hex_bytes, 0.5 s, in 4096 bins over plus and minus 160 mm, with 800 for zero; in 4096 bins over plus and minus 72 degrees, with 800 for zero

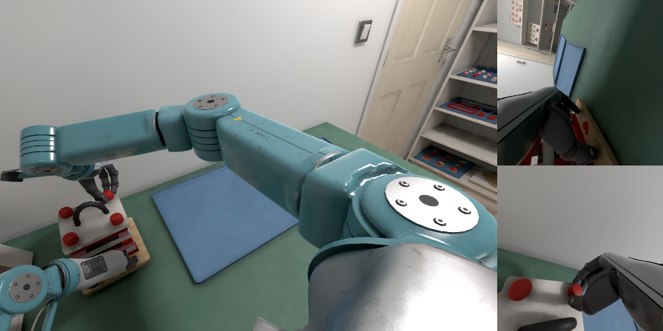R -352 413 430, -1 100 0, -4 0 100, 18, tips 14 30 124, 23 63 125, 6 62 124. L -313 535 298, -29 86 42, -81 1 -58, 47, tips 10 -4 123, 13 -89 125, 6 -43 73. Base. Head -59 37. Camera 558, 0 60 80, 100 0 0

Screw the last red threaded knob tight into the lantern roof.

7F68008057F67FE329C067DB73D82B80B8748107FF86281980080080080080080086D800800800800800800800800800800800800800800
